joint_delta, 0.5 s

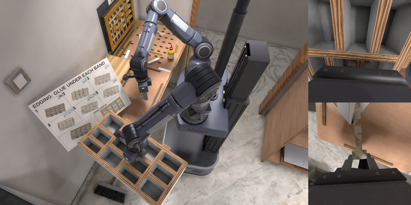R joints -12 54 44 99 -43 63 61, 342 94 933, -14 11 -98, 27 -95 -14, 43. L joints 24 4 -18 109 -16 54 -60, 297 471 974, 0 0 -100, -44 -90 0, 18. Torso joints 515. Base. Camera 151 770 1879, 12 -55 -83, -98 -19 -2

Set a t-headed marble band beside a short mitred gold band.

R471661487258522583391490 L499488501502502502498482 B500500500
